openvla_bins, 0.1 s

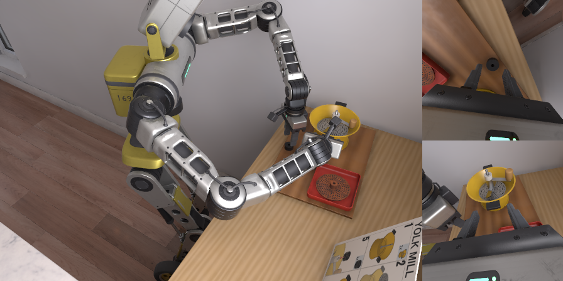R 367 -4 1123, 41 -18 89, 89 28 -36, 62. L 280 -12 1246, 6 70 71, -22 -68 70, 46. Base. Camera 955, -6 -70 -71

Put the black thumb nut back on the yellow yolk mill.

128 128 128 128 128 128 145 129 132 132 128 128 128 107 128 128 128
